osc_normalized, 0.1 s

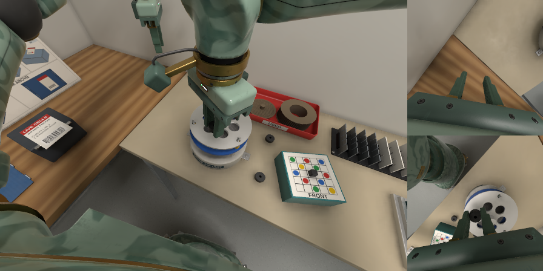R 392 58 164, 0 0 -100, 65 76 0, 24. L 661 317 167, 1 0 -100, -93 -36 -1, 37. Base. Head 17 56. Camera 205 22 408, 54 17 -83, 30 -95 0

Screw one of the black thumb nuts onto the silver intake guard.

[0.029, 0.058, 0.022, 0.003, -0.006, 0.331, 0.82, 0.000, 0.000, 0.000, 0.000, 0.000, 0.000, 0.33, 0.000, 0.000, 0.000, 0.000, 0.000]
